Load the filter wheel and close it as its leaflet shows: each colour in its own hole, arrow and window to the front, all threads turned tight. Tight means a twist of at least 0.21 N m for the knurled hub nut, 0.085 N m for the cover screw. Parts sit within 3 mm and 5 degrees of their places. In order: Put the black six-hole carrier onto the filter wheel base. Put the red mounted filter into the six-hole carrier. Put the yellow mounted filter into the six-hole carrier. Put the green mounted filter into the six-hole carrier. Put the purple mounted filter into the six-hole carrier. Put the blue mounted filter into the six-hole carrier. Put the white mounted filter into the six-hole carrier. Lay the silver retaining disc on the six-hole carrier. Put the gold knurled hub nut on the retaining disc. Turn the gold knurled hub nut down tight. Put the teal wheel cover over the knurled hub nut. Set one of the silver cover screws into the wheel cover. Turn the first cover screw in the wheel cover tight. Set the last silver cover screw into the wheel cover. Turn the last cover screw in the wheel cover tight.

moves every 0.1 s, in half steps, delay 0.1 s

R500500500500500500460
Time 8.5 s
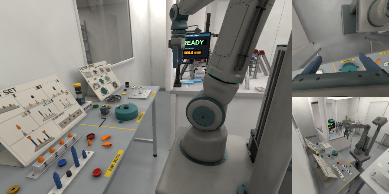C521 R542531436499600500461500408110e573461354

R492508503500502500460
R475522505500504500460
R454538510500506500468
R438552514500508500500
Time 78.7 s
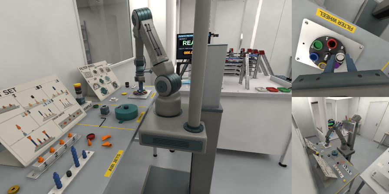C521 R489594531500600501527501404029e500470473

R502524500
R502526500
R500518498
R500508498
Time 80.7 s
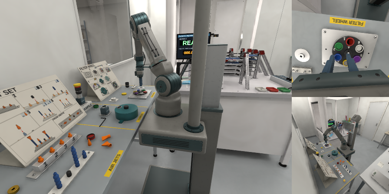C521 R489587552500600500488500401034e495477481

R500514589502574500500e466560558
R498516591502572500500e470564558
R496520590502572500500e475572563
R498526591500566502500e483576564
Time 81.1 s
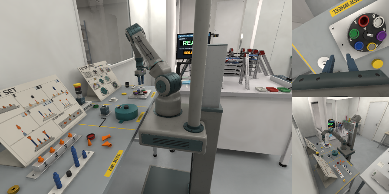C521 R488590571500600500438500421034e487490494

R500526587500558502500
R499526566502540500500
R498524542502524500500
R500512518
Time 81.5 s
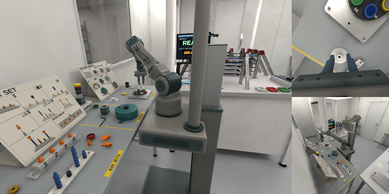C521 R487596589500600500412500453034e484506507

R501504506
hold
hold
R498514500
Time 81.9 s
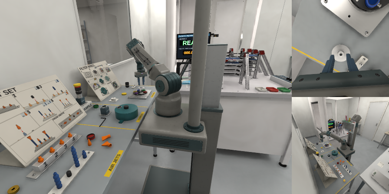C521 R487597591499600500410499457034e485508509

R496526501
R496530501
R498522500
R500514498
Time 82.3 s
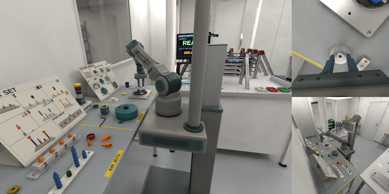C521 R487603591499600500410499457034e484511510

hold
hold
R500498500500502500483
hold
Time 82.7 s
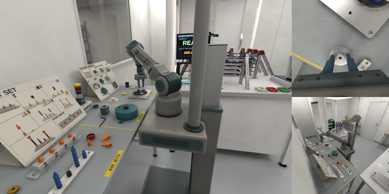C521 R487604591499600500410499457032e484511510

hold
R500500500
hold
hold
R501476496
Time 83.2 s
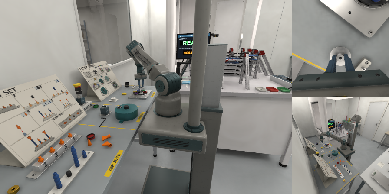C521 R487604591499600500409499458022e484511510

R500452488
R500436460
R499434431
R499444407e487422419
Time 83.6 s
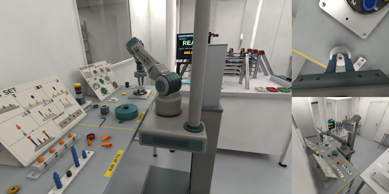C521 R487594586499600501409499458022e484500502

R498460395
R497476389
R499484389
R499494389
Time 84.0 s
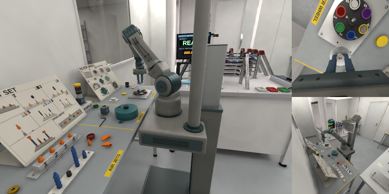C521 R486586566499600501409499458022e483488488

R498504395
R499514419
R499518447
R499512476
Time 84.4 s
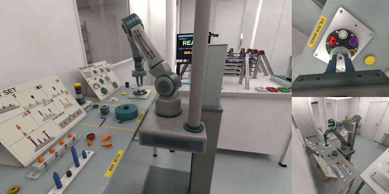C521 R487587545499600501409499458022e486477473

hold
hold
hold
R500510500e488508502
